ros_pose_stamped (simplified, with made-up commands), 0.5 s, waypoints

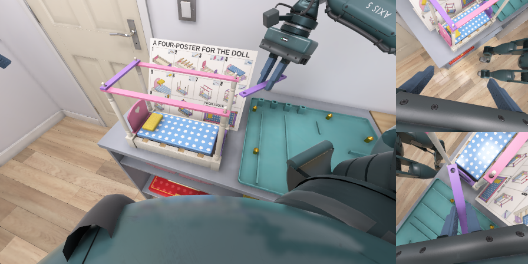R 355 -372 255, -4 31 -95, 99 11 0, 17. L 487 179 353, -3 -44 -90, -100 7 0, 110. Base. Head -27 49. Camera 99 -35 494, 58 -29 -76, -45 -89 0
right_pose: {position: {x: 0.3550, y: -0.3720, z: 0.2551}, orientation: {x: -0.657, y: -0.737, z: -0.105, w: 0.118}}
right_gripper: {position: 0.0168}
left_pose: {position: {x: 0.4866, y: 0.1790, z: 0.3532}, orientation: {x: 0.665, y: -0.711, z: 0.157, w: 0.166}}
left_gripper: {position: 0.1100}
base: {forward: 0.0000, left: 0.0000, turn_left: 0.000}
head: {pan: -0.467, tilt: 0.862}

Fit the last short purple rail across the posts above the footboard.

right_pose: {position: {x: 0.3619, y: -0.3024, z: 0.2950}, orientation: {x: -0.475, y: -0.865, z: -0.078, w: 0.142}}
right_gripper: {position: 0.0000}
left_pose: {position: {x: 0.4867, y: 0.1791, z: 0.3531}, orientation: {x: 0.665, y: -0.711, z: 0.157, w: 0.166}}
head: {pan: -0.464, tilt: 0.862}
